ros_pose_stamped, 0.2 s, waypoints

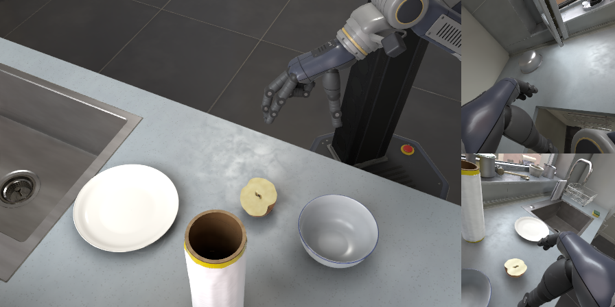R 294 -493 201, 28 -20 -94, -34 -94 10, 96, tips 15 -12 123, 24 105 124, 6 106 125, -10 40 67, -22 39 60. L 418 -53 314, 5 -11 -99, -98 17 -7, 96, tips 15 12 123, 21 -106 124, 4 -106 125, -13 -107 122, -28 -104 102. Camera 805 -799 822, -60 21 -78, 32 95 0
right_pose: {position: {x: 0.2935, y: -0.4926, z: 0.2013}, orientation: {x: 0.971, y: -0.161, z: 0.158, w: 0.078}}
right_gripper: {position: 0.0960}
right_thumb: {thumb_x: 0.0150, thumb_y: -0.0123, thumb_z: 0.1230}
right_index: {index_x: 0.0237, index_y: 0.1054, index_z: 0.1243}
right_middle: {middle_x: 0.0061, middle_y: 0.1063, middle_z: 0.1253}
right_ring: {ring_x: -0.0102, ring_y: 0.0404, ring_z: 0.0666}
right_little: {little_x: -0.0216, little_y: 0.0391, little_z: 0.0598}
left_pose: {position: {x: 0.4182, y: -0.0527, z: 0.3144}, orientation: {x: 0.642, y: -0.764, z: 0.057, w: 0.015}}
left_gripper: {position: 0.0960}
left_thumb: {thumb_x: 0.0151, thumb_y: 0.0120, thumb_z: 0.1231}
left_index: {index_x: 0.0211, index_y: -0.1057, index_z: 0.1242}
left_middle: {middle_x: 0.0040, middle_y: -0.1062, middle_z: 0.1253}
left_ring: {ring_x: -0.0125, ring_y: -0.1069, ring_z: 0.1216}
left_little: {little_x: -0.0281, little_y: -0.1044, little_z: 0.1022}

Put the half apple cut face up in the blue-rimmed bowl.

right_pose: {position: {x: 0.2913, y: -0.5019, z: 0.1834}, orientation: {x: 0.950, y: -0.239, z: 0.178, w: 0.090}}
right_thumb: {thumb_x: 0.0149, thumb_y: -0.0120, thumb_z: 0.1231}
right_middle: {middle_x: 0.0054, middle_y: 0.1063, middle_z: 0.1253}
right_ring: {ring_x: -0.0102, ring_y: 0.0404, ring_z: 0.0664}
right_little: {little_x: -0.0211, little_y: 0.0389, little_z: 0.0596}
left_pose: {position: {x: 0.4176, y: -0.0530, z: 0.3148}, orientation: {x: 0.642, y: -0.764, z: 0.058, w: 0.015}}
